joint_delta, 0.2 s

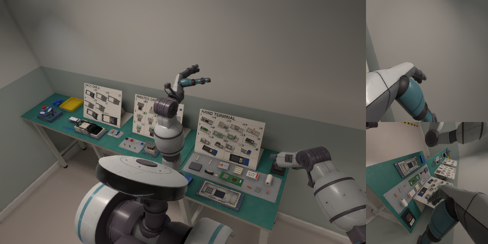R joints 78 73 -48 117 87 -58 -66, 690 -328 286, 63 -15 -77, 2 98 -17, 119, tips 21 -14 152, 30 130 154, 6 130 155. L joints 72 1 -2 127 4 -82 97, 753 137 661, 74 -67 10, -67 -74 3, 119, tips 21 14 152, 30 -130 154, 6 -130 154. Torso joints 474. Base. Camera -170 -356 1259, 63 44 -64, 47 -87 -13

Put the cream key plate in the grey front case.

R518468478489516500536500t500500500i500500500 L501500500500501500500500t500500500i500500500m500500500 B500500500
